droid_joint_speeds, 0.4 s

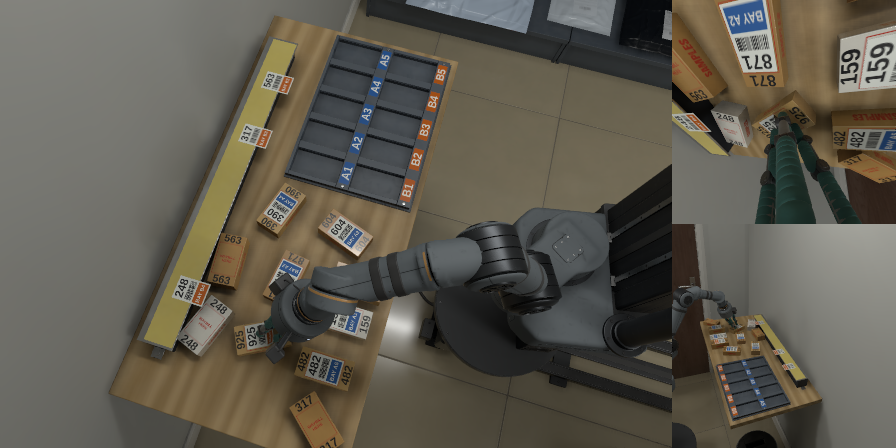R joints -43 28 23 90 -11 48 75, 658 239 -12, 41 12 -90, -86 -26 -43, 28. Torso joints 606. Camera 516 374 1028, 3 -34 -94, -99 -10 0

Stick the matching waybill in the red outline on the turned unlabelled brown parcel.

[0.00, 0.00, -0.05, 0.01, -0.01, 0.04, -0.01, 0.78, 0.000]
